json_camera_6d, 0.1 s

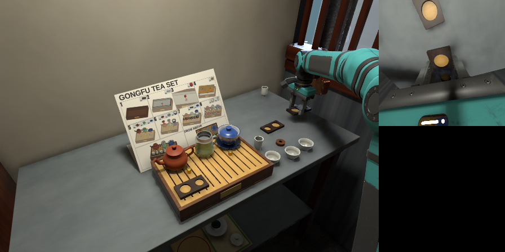R 486 -77 1050, 6 82 57, -37 -51 77, 49. Camera 1425, -6 -82 -57
{"arm": {"position": [0.486, -0.077, 1.050], "rotation": [-0.926, 0.256, -0.275, -0.372, -0.513, 0.773], "gripper": 0.049}}

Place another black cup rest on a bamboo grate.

{"arm": {"position": [0.440, -0.082, 0.988], "rotation": [-0.920, 0.265, -0.289, -0.388, -0.508, 0.769], "gripper": 0.043}}
